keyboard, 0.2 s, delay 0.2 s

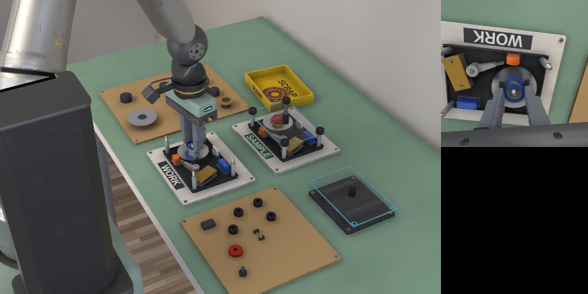R -70 808 1097, 0 100 -1, -63 1 78, 27. Base. Camera 1657, -1 60 80, 100 2 0

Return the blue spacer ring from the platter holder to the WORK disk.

> f4 x4
